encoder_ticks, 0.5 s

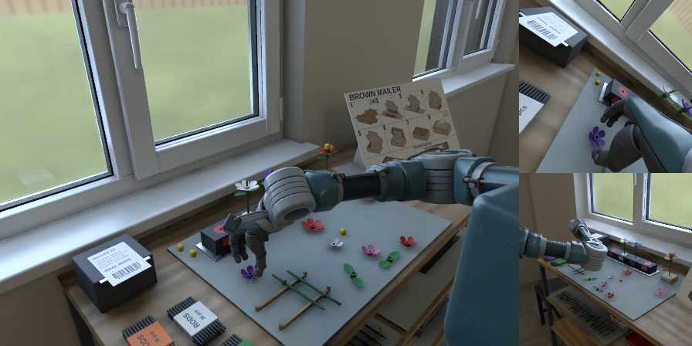R joints 71 12 -83 101 36 -87 76, 516 131 843, -1 0 -100, 99 17 -1, 45, tips 15 17 124, 24 77 125, 7 77 125, -10 40 66, -22 39 60. Torso joints 619. Base. Camera -43 375 1329, 82 -40 -42, -45 -89 -3
2854,2187,1103,3203,2461,1053,2914,45,15,17,124,24,77,125,7,77,125,-10,40,66,-22,39,60,619,0,0,2048

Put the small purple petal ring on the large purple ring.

2835,2189,1091,3198,2435,1071,2921,45,15,16,124,24,76,125,6,76,125,-10,40,66,-21,38,59,619,0,0,2048
